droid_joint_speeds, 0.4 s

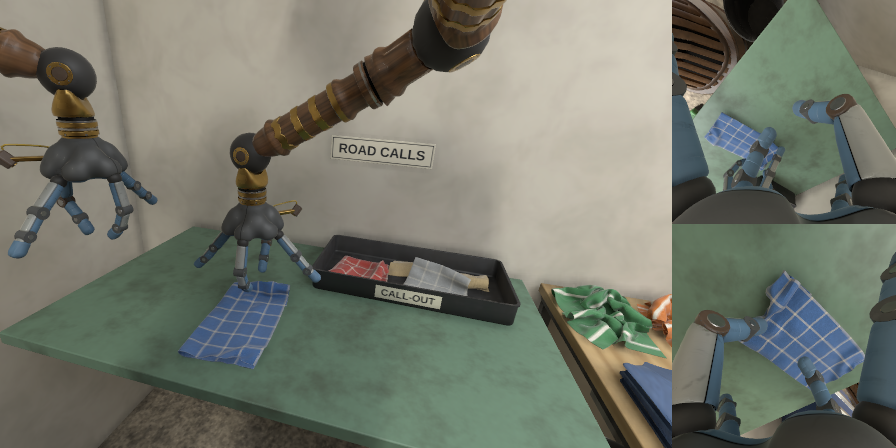R joints 1 83 -121 86 84 -59 -97, 576 142 80, 0 0 -100, -99 -10 0, 67, tips 0 -44 179, 144 0 160, 0 43 179, -140 0 163. L joints 84 92 -117 133 72 -69 -35, 437 407 207, 0 0 -100, -4 100 0, 40, tips 0 30 179, 146 0 158, 0 -29 179, -146 0 157. Torso joints 478. Base. Camera -42 -196 485, 90 22 -36, 26 -96 6

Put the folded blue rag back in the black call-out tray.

[-0.01, -0.04, -0.04, 0.14, -0.14, 0.02, 0.14, 0.63, 0.000, -0.002, 0.000, 0.000, 0.000, 0.000, 0.000, 0.004, 0.000, 0.000, 0.000, 0.000, 0.00, 0.00, 0.00, 0.00, 0.00, 0.00, 0.00, 0.80, 0.000, 0.000, 0.000, 0.000, 0.000, 0.000, 0.000, 0.000, 0.000, 0.000, 0.000, 0.000, 0.000, 0.000, 0.000, 0.000]
